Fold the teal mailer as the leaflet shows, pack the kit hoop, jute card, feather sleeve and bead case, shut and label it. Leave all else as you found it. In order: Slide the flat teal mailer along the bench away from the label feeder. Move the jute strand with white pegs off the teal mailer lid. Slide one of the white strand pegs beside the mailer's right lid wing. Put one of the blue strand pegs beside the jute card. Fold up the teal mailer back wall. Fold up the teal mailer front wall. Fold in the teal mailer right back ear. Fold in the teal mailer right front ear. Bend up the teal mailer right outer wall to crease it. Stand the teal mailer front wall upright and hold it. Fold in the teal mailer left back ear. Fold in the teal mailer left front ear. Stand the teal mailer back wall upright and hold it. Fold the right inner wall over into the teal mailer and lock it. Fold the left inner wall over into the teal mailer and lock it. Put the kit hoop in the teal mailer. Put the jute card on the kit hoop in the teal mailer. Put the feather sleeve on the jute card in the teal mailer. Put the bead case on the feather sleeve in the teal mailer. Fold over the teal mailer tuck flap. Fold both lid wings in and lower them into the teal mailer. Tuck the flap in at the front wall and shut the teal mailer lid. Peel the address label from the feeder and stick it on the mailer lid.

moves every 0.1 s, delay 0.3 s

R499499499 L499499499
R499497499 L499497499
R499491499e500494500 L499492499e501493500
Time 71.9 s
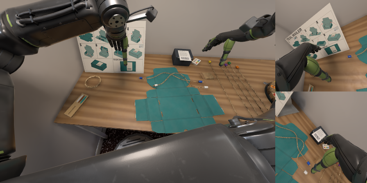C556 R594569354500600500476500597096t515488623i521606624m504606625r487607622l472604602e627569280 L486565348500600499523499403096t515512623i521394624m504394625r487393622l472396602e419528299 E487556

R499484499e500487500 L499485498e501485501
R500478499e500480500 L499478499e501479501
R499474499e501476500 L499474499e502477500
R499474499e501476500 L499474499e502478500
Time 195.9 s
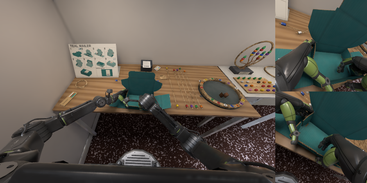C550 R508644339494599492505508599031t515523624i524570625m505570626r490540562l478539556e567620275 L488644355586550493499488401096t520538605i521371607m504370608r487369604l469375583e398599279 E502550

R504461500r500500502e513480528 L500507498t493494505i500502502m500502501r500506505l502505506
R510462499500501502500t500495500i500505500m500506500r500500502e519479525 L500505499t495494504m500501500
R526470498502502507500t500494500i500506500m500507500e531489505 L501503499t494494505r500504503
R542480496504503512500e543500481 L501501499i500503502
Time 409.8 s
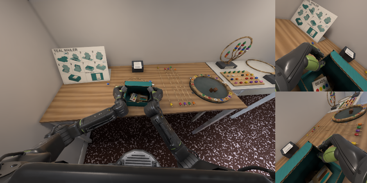C550 R527624363466548581592499539000t517541624i521555627m505554624r490543556l478542551e561628255 L479624363541548578588501453000t516459624i523445625m505446625r490458556l478458551e416612280 E502550

R493499500501497501500 L508499499500503498500
R491502498503497502500t499523490i496481492m498491496 L508502497502502497500t501477490i499515494m500515492
R489507495505496503500t499521490i497482492m499492496e508501495 L509506492504502496500t500479491i499514494m500514493
R490513492506496504500t499519492i498482493m499492497e516501494 L508511489506503495500t500480491m500513493
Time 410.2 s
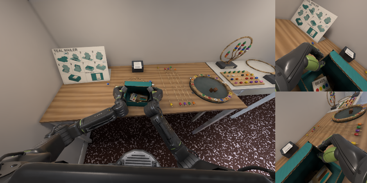C550 R527624363466548581592500539000t516541623i523555627m507554624r490543556l478542551e561628255 L479624363541548578588501453000t516459624i522444626m505446625r490457556l478458551e416612280 E502550

R494518491507496504500t499517493i499482493e517501490 L506515489507503495500t499481492i497514494m500513493e499511480
R498521491506496504500t500516493i500482493e514501486 L502518490506503495500t500482493i497513495m500514493e500513474
R500521492505496504500t499515494e511501485 L499518492504504496500t499483493e500512473
R501518495e508500490 L498514495502503497500t500483493m498514493e499507481
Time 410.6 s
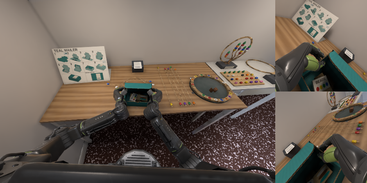C550 R526627361464540584592499540000t515542623i522557627m506556625r490543556l478542551e566629252 L479627361541540582589501454000t515459624i524444625m506445626r490457556l478458551e416615274 E502550

R501512497500498501500t498516494m500492496e506500495 Li496513495e497502491
hold
Ri497481492
Rt497516494m500493496 L499502500i498511496m497512494
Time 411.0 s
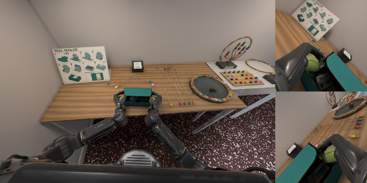C550 R526632359461532586591499541001t516540624i523556627m506555625r490543556l478542551e568629248 L479632358544532584589500454001t515461624i524445625m507445626r490457556l478458551e417619267 E502550

Rt498508497i499491497m500497498 Lt498483494i499510496m497511494
Rt500499500i501500500m499500500 Lt498484494i499509496
Rt500498500i500503500m499503500 Lt498485495
R501504499t500496500i500505500m500505501
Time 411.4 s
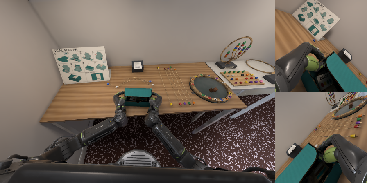C550 R526632359461532587591499541001t516539624i522556627m507555625r490543556l478542551e568629248 L479632358544532584589500454001t515461624i523445625m507446626r490457556l478458551e417619267 E502550

Rt499490500i500510499m500510500r500498502l500499502 Lt498486495i498509497m500510495
Rt499489500i500510499m500510500r500499504l500499503
Rt499489500i500506499m500509500r500497505l501498505 L500501499500502500500
Rt499495500i501501499m500504500r500499506l500499503 L500501499t498487496i498508497m500508496
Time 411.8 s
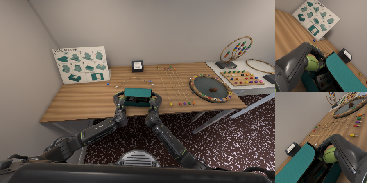C550 R526634358460533586591500542009t516535624i523560627m506558625r490543556l478542551e569629248 L478632358544532584589500454001t515462624i524446625m505446625r490457556l478458551e417619267 E502550

Rt500499500m500500501r500500504l501498504
Rt500502500m500498500r500500504
Rm500498500r500500502l501499503
Rr500500502
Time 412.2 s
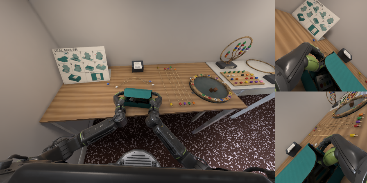C550 R526634358459533585590500543028t515524624i523567625m506568625r490540562l478540556e569629247 L478633358545532584588500453000t515462624i523446625m507447625r490457556l478458551e416619266 E502550

Rt500502500
Rr500500501l500500501
Rt500502501
hold
hold
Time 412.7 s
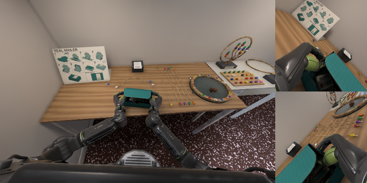C550 R526634358459533585590500543025t515526625i524566625m506566625r490540566l479539559e569629247 L478633358545532583588500453000t515462624i523446625m507447625r490457556l478458551e416619267 E502550

R502497491 Lt497488496i499506498m499507497
R503495478 Lt497489496m499506497
R503493469 L500501499498499501500
R503492466t500501499e509499474 L500500499496495502500t497490497
R507490472496501500500e508499482 L501500500495492502500
R514488482489503498500t500501499e504499493 L501500500495491503500t498491497i499505498
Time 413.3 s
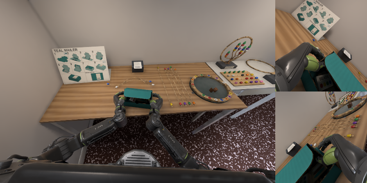C550 R527632352460533585590500543024t515527625i524566625m506566625r490540566l479539560e570629244 L478633358545532583588500453000t515462624i523446625m507447625r490457556l478458551e416619266 E502550

R519488492484505497500e499500505 L501500500496493502500m499505498
R520488498482505496500t500498500i500502500m500502500 Lt499491497
R519488502483502495500t500488500i500511500m500511500 L500500500499499500500
R516486503485498492500m500511500
